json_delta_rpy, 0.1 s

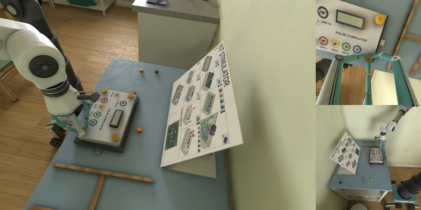R 368 -404 63, 0 0 -100, -27 -96 0, 19, tips 0 -16 199, 14 7 199, -13 8 199. Base. Camera 627 -631 557, -4 62 -78, 98 16 8

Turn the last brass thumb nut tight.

{"arm": {"rotation": {"roll": 0.0, "pitch": 0.0, "yaw": 5.8}, "index": {"index_x": 1.1, "index_y": 0.1, "index_z": -0.9}, "middle": {"middle_x": -1.2, "middle_y": 0.1, "middle_z": -0.9}}}
